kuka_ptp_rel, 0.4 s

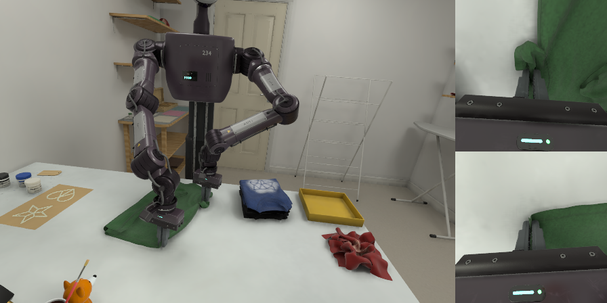R joints 53 -6 -54 19 -53 -48 103, 569 -47 14, 4 -6 -100, -30 -95 5, 3. L joints 56 28 -107 98 -57 -32 136, 306 66 17, -1 -5 -100, -30 -95 5, 6. Torso joints 826. Base. Camera 1165 116 548, -94 3 -34, 1 100 7

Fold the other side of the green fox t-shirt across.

R: PTP_REL {A1 -1.15, A2 3.21, A3 -0.73, A4 6.63, A5 -3.73, A6 -0.57, A7 4.46}
R: GRIP(0.6)
L: PTP_REL {A1 1.53, A2 -0.54, A3 -0.23, A4 2.04, A5 -1.80, A6 0.05, A7 3.04}
L: GRIP(0.9)
